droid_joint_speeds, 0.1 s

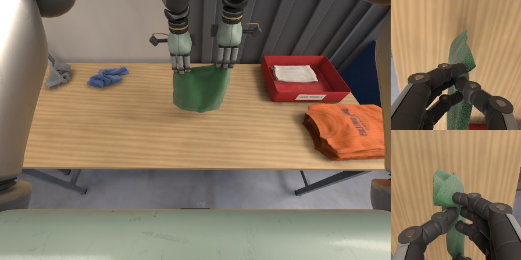R joints 121 5 -128 62 -73 43 -37, 652 -105 1127, 0 0 -100, -100 0 0, 2, tips 0 -7 143, 23 5 144, 0 13 147, -23 5 145. L joints 118 -1 -129 59 -69 44 -32, 651 50 1100, -1 -1 -100, 100 -1 -1, 1, tips 0 9 145, 23 4 143, 0 -9 148, -23 5 144. Torso joints 781. Base. Head 0 57. Camera 127 0 1493, 54 0 -84, 0 -100 0

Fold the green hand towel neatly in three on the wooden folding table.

[0.00, 0.00, 0.00, 0.00, 0.00, 0.00, 0.00, 1.00, 0.000, 0.000, 0.000, 0.000, 0.000, 0.000, 0.000, 0.000, 0.000, 0.000, 0.000, 0.000, 0.00, 0.00, 0.00, 0.00, 0.00, 0.00, 0.00, 1.00, 0.000, 0.000, 0.000, 0.000, 0.000, 0.000, 0.000, 0.000, 0.000, 0.000, 0.000, 0.000, 0.000, 0.000, 0.000, 0.00, 0.00, 0.00]
